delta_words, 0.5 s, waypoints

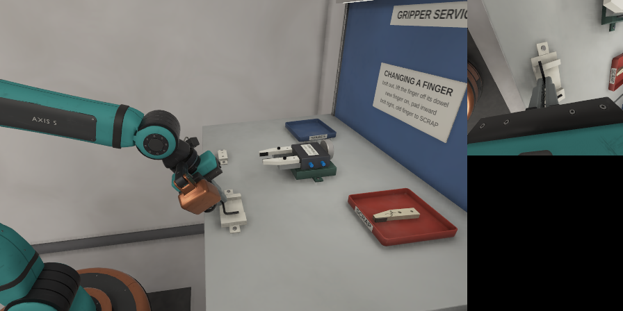R -57 400 518, 50 86 11, 85 -51 13, 4. Base. Camera 1291, -3 47 88, 100 6 0

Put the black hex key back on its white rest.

R down 5 tipaway 0 close 4 B500500500
